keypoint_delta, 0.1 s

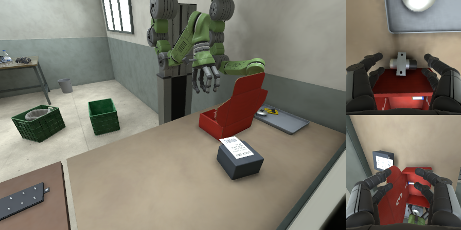R 141 237 631, 16 94 -31, -42 34 84, 50, tips 19 -33 146, 18 33 146, -18 33 146, -18 -33 146. L 418 441 812, 0 100 0, 49 0 -87, 89, tips 19 53 147, 18 -53 146, -18 -53 147, -18 53 147. Base. Camera 488, 0 50 87, 100 -1 0

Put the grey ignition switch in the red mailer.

R500500500502498496498502504t500500500i500500500m500500500r500500500 L501514499502499495498500503t500500500i500500500m500500500r500500500 B500500500
